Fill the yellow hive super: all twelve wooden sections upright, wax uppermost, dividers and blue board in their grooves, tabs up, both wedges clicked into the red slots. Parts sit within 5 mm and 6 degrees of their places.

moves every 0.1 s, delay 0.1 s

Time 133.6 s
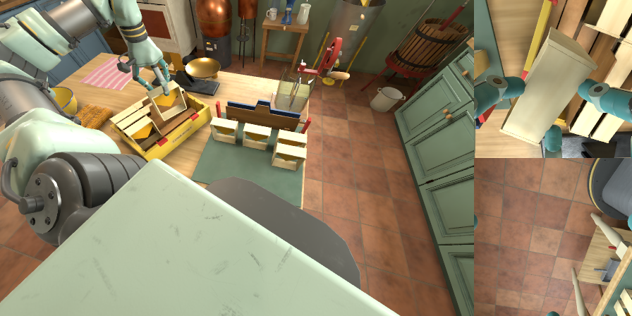C560 R633566228500600500416500554142t500418647i571541647m429541647e629542166 L425588379501600499404501472055t500534646i533481646m469483646e385545323 E532559

L471500511501490501500
L485500506501495501500
hold
L498500500
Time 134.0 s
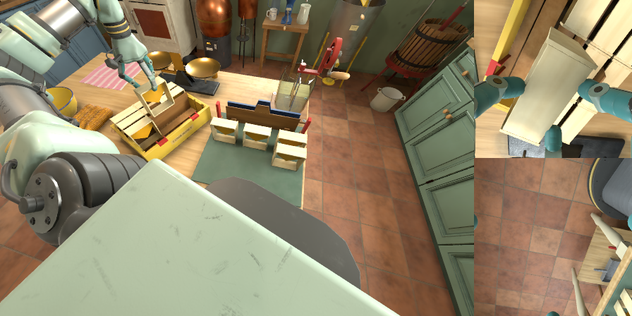C560 R633566228500600500416500554142t500418647i571541647m429541647e630542166 L418589382501600499407500464055t500534646i533481646m469483646e385545322 E532559

hold
hold
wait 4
L501498498
hold
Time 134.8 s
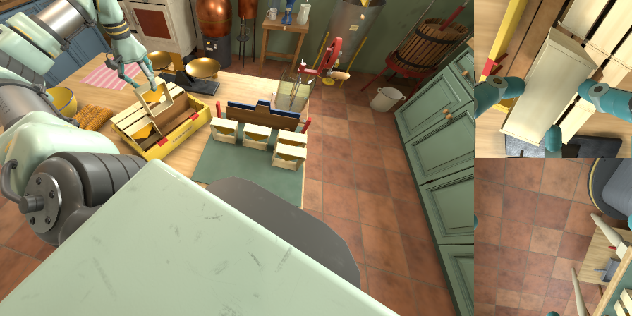C560 R633566228500600500416500554142t500418647i571541647m429541647e629542166 L418589383500600500407500464055t500534646i533481646m469483646e385546322 E532559

hold
hold
L500498498
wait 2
L499505499500501499500
L498513499
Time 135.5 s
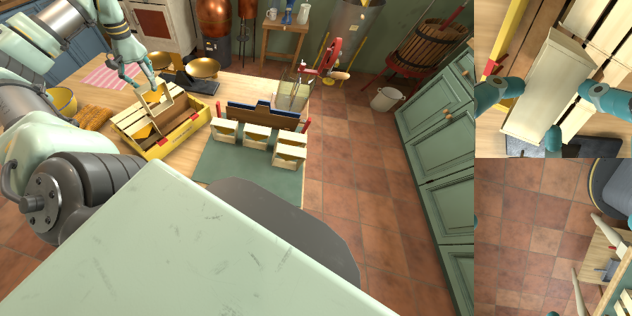C560 R633566228500600500416500554142t500418647i571541647m429541647e629542166 L418589382500600500407500464055t500534646i533481646m469483646e384546322 E532559

L497528499501501499500
L498540499
L501549497503501502500
L504552494504501504500
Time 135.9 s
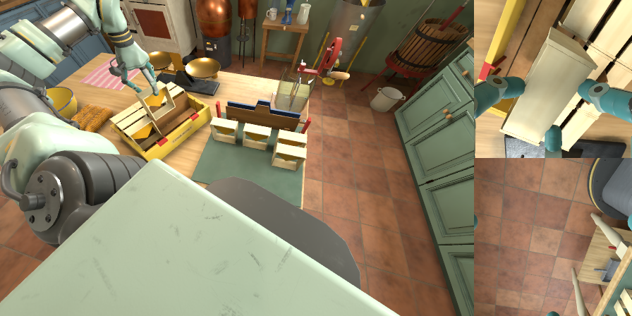C560 R633566228500600500416500554142t500418647i571541647m429541647e629542166 L417598382501600500406501465055t500534646i533481646m469483646e383548321 E532559

L506549492506501506500
L505542491506500507500
L501533493506500506500
L496524496505500505500
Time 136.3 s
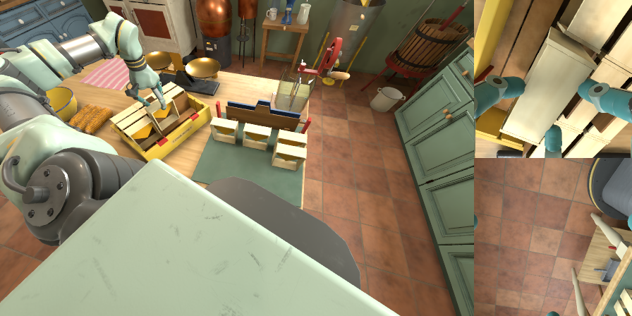C560 R633566228500600500416500554142t500418647i571541647m429541647e629542166 L419612381494600505406497466055t500534646i533481646m469483646e382550319 E532559

L495517498
L496510499502500502500
L498506499
L499503499
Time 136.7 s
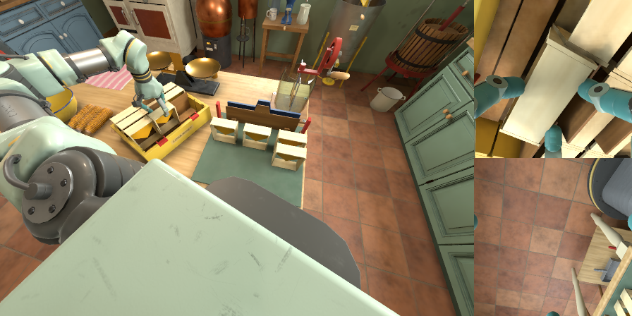C560 R633566228500600500416500554142t500418647i571541647m429541647e630542167 L417618381491599509406494465055t500534646i533481646m469483646e382550319 E532559

hold
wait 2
L500499499t500499500i497503500
Li499501500m501500500
Lt500501500i501500500m499500500
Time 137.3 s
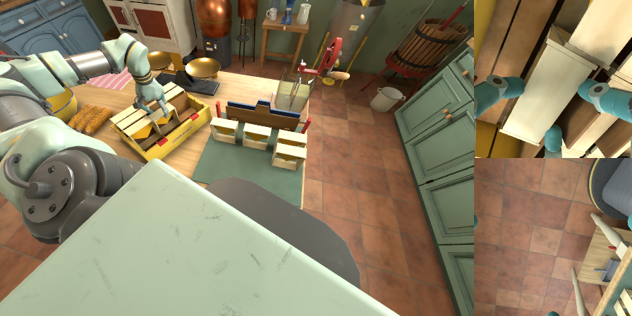C560 R633566228500600500416500554142t500418647i571541647m429541647e630542166 L417619381490599509406494465055t500534646i533481647m469483646e382551319 E532559

Lt500502500i502499500m498499500
Lt500504500i503498500m497498500
Lt500505500i503498500m496497500
Lt500508500i505497500m493496500
Li503498500
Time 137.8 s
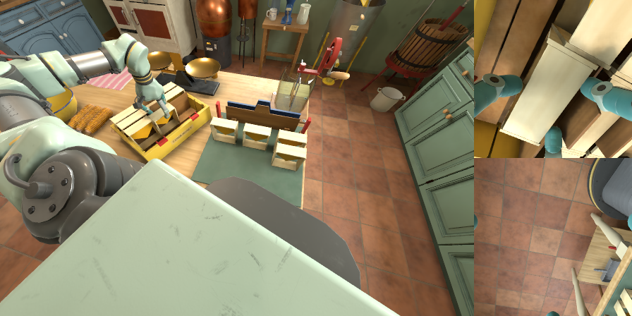C560 R633566228500600500416500554142t500418647i571541647m429541647e629542167 L417619381490599509406494465064t500539646i536479647m466481646e382551319 E532559

Lt500505500
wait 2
L499498499m500499500
hold
L498496500
L497494501
